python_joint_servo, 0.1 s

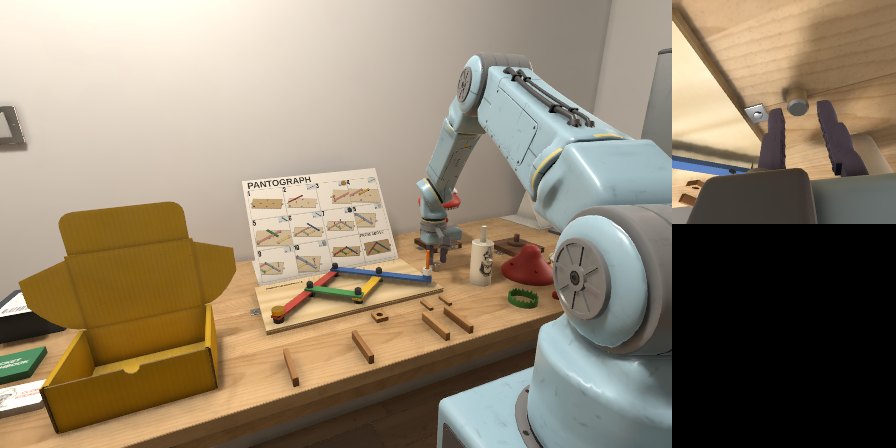R joints 113 58 7 83 -22 46 -19, -135 -567 35, 0 0 -100, -100 9 0, 29. Torso joints 512. Base. Camera 377 144 403, -30 -91 -29, -94 33 -5
arm.servo_j([1.976, 1.020, 0.125, 1.443, -0.380, 0.800, -0.329])
arm.gripper.move(0.029)
torso.move(0.512)
base.move(0.000, 0.000, 0.000)

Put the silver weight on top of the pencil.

arm.servo_j([1.975, 1.041, 0.121, 1.433, -0.377, 0.784, -0.325])
